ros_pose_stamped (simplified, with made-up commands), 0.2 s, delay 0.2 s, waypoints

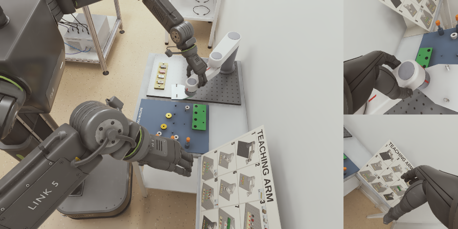R 443 -300 355, 0 0 -100, 100 0 0, 81, tips 13 -10 103, 18 89 104, 3 90 105, -11 90 102, -24 88 86. L 584 136 146, 1 0 -100, -67 74 -1, 47, tips 12 -11 105, 20 -70 105, 5 -70 105, -9 -34 48, -18 -33 44. Base. Camera 439 -487 807, 5 57 -82, 100 -5 2
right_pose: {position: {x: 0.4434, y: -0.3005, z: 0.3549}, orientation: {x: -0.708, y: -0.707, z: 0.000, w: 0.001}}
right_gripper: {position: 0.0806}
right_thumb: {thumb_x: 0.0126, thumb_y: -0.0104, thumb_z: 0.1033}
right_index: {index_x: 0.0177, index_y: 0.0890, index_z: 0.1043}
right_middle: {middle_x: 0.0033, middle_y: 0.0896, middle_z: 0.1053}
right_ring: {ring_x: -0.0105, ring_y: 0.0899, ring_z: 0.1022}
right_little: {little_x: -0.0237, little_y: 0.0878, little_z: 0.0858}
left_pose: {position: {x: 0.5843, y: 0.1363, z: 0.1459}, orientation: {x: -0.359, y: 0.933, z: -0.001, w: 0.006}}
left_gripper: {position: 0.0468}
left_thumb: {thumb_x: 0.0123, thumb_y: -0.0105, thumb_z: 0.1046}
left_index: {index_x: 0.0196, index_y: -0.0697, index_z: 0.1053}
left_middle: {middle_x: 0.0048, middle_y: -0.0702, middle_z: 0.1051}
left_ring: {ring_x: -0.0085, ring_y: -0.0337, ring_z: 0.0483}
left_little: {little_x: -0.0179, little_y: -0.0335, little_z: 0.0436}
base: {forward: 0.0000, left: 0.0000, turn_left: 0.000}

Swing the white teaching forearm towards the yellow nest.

right_pose: {position: {x: 0.4431, y: -0.3006, z: 0.3550}, orientation: {x: -0.708, y: -0.706, z: 0.000, w: 0.000}}
right_thumb: {thumb_x: 0.0125, thumb_y: -0.0103, thumb_z: 0.1033}
left_pose: {position: {x: 0.5800, y: 0.1394, z: 0.1459}, orientation: {x: -0.354, y: 0.935, z: 0.000, w: 0.004}}
left_gripper: {position: 0.0501}
left_thumb: {thumb_x: 0.0121, thumb_y: -0.0083, thumb_z: 0.1047}
left_index: {index_x: 0.0196, index_y: -0.0721, index_z: 0.1054}
left_middle: {middle_x: 0.0048, middle_y: -0.0721, middle_z: 0.1055}
left_ring: {ring_x: -0.0088, ring_y: -0.0338, ring_z: 0.0484}
left_little: {little_x: -0.0181, little_y: -0.0331, little_z: 0.0441}
base: {forward: -0.0004, left: -0.0002, turn_left: 0.001}
